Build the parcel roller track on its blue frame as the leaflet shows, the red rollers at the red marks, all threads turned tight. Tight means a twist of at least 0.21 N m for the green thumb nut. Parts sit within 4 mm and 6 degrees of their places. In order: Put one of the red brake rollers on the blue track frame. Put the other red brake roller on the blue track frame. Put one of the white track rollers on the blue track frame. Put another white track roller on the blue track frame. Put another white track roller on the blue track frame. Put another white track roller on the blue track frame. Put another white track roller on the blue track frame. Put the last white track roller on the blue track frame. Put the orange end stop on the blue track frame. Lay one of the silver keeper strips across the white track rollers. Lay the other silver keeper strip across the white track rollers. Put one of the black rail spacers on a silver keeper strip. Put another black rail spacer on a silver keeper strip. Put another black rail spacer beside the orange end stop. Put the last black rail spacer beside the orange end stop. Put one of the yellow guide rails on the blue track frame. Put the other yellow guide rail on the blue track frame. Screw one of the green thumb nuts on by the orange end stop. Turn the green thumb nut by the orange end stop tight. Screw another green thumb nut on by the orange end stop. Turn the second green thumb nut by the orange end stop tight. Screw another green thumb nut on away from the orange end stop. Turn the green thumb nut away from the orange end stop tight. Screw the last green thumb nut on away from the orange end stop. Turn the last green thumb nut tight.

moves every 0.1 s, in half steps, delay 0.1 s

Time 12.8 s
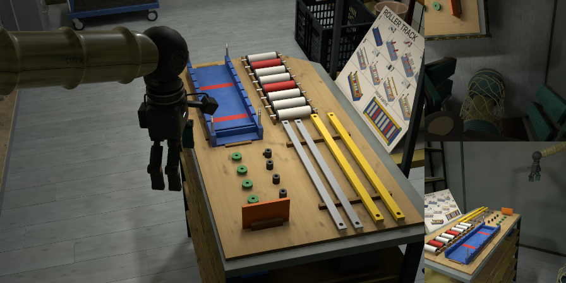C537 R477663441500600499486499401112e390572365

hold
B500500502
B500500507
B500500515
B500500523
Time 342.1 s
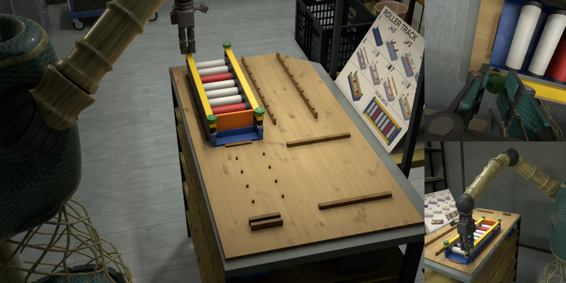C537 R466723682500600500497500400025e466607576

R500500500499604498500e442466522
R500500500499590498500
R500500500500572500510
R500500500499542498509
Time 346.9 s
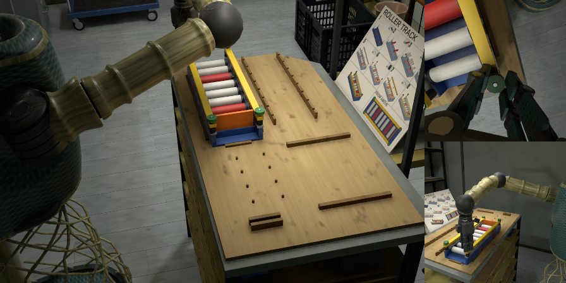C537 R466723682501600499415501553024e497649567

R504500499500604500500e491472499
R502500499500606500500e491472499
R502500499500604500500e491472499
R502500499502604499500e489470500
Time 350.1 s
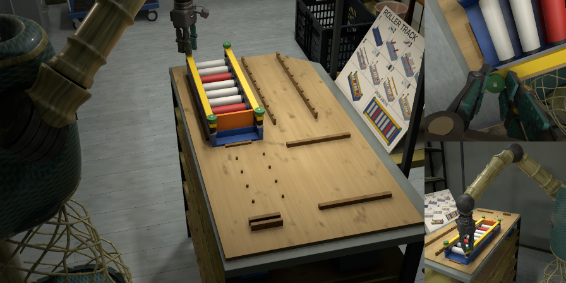C537 R466723682501600500461500408024e463605577

hold
hold
R500500500500498500511
hold
hold
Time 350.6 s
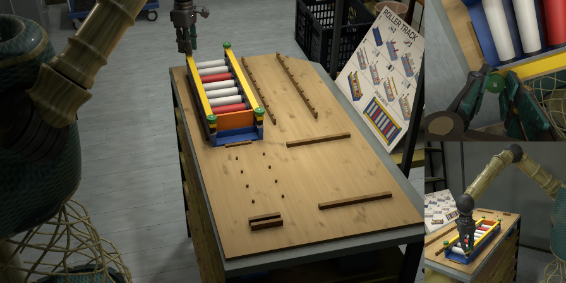C537 R466723682501600500462500408028e463605577

hold
R498498501
R500490500
R500478500
R500456500e501486485
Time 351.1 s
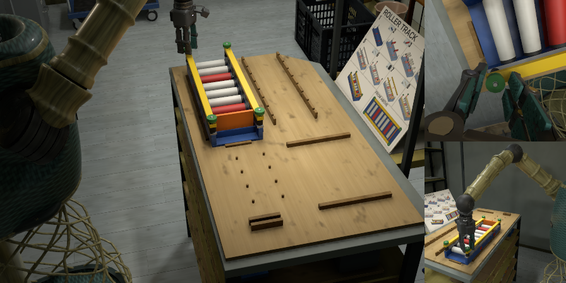C537 R466722682501600500462500407035e463604577

R499436498500500500534
R499418498
R500406500e489468472
R500406500e494474472
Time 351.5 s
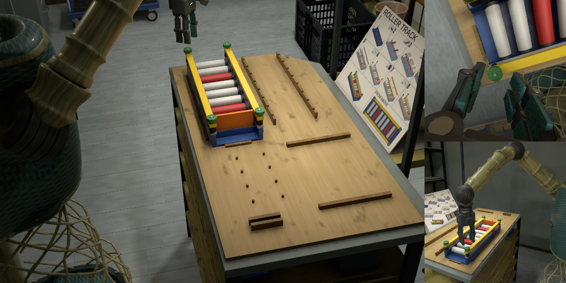C537 R466707682501600500462500407064e461598571

R500420500e492478479
R500444500499500503500e493484488
R500466500
R500484500
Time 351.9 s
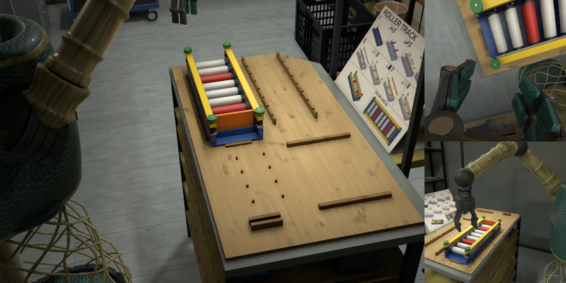C537 R466691682500600500462499407069e459594568

hold
hold
hold
hold
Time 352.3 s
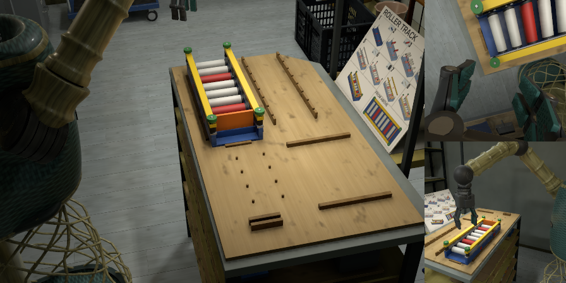C537 R466690682500600499462499407069e459594568

hold
R500500500
hold
hold
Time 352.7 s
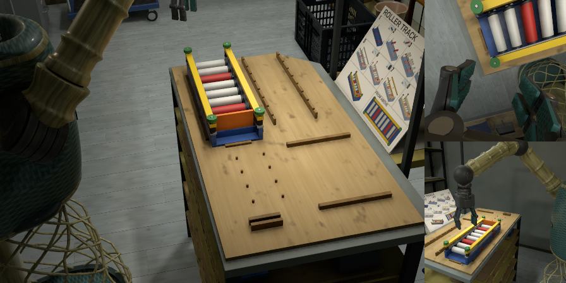C537 R466690682500600499462499407069e459594568

hold
hold
hold
hold
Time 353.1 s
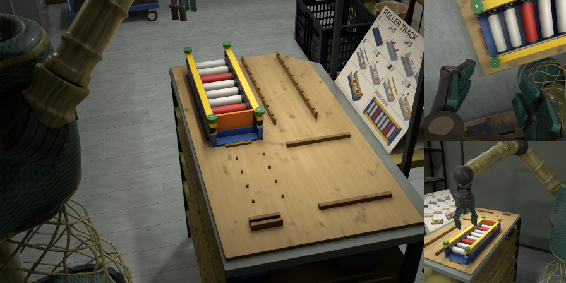C537 R466690682500600499462499407069e459594568

done
